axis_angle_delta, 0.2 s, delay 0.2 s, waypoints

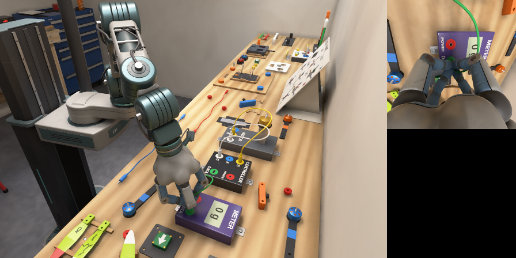R 552 -309 71, 24 -1 -97, 58 -80 16, 3, tips 0 -10 151, 12 0 153, 0 11 152, -5 0 148. Base. Camera 677 -719 570, -22 81 -55, 96 26 1

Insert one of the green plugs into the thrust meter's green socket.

position: -0.7 0.2 -0.6; rotation: 0.75 0.63 -0.17 1.9; gripper: 0.0; thumb: 0.0 1.7 -1.2; index: -3.5 0.0 -2.8; middle: 0.0 -3.4 -2.9; ring: 2.6 0.0 -2.1
base: 0.0 0.0 0.0
